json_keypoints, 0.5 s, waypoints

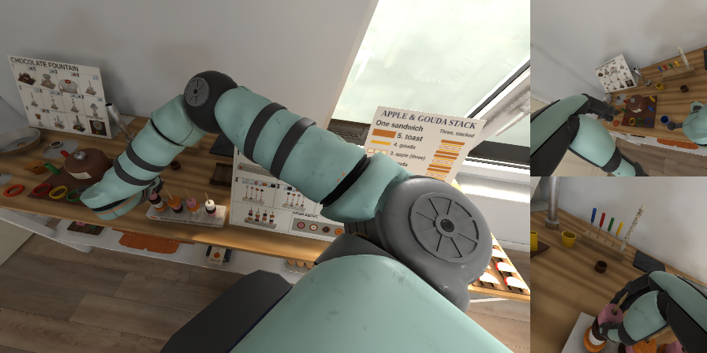R 549 14 119, 27 18 -94, 56 -83 0, 22, tips 13 21 105, 18 56 105, 4 54 106. L 414 147 519, 0 0 -100, -100 0 0, 81, tips 13 10 103, 18 -89 104, 3 -90 105. Base. Head -39 47. Camera 109 -49 605, 46 -43 -78, -62 -78 7
{"right": {"points": [516.3, -7.8, 232.6, 537.3, 31.4, 119.3, 560.6, -3.2, 119.3], "thumb": [13.3, 20.6, 104.7], "index": [17.7, 55.7, 104.9], "middle": [3.7, 54.2, 105.8]}, "left": {"points": [414.2, 147.1, 638.6, 364.1, 147.1, 518.5, 464.7, 147.2, 518.6], "thumb": [12.7, 10.3, 103.3], "index": [17.8, -89.1, 104.3], "middle": [3.5, -89.5, 105.2]}, "base": [0.0, 0.0, 0.000], "head": [-0.676, 0.812]}

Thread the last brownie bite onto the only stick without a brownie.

{"right": {"points": [515.8, -35.0, 303.3, 534.2, 11.9, 189.6, 565.6, -45.3, 189.8], "thumb": [13.2, 9.8, 104.7], "index": [17.8, 68.0, 105.5], "middle": [3.7, 68.7, 105.8]}, "left": {"points": [414.5, 146.2, 638.8, 364.1, 146.2, 518.8, 464.7, 146.3, 518.7]}, "base": [-0.2, -0.1, -0.001]}
